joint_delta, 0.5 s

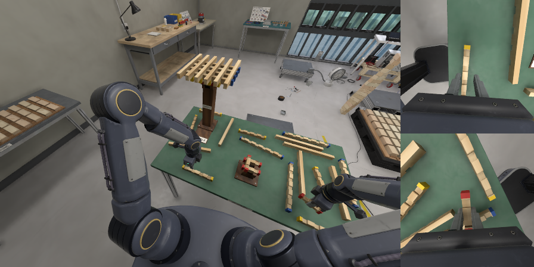R joints 47 25 2 112 -29 32 -72, 310 -469 77, 0 0 -100, -76 65 0, 17. L joints -10 38 4 118 -40 36 -54, 389 121 96, 0 0 -100, 97 -23 0, 30. Torso joints 541. Base. Camera 48 14 772, 64 13 -76, 20 -98 0

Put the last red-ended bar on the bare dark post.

R306475450540501531849483 L443588452506449413594500 B500500500
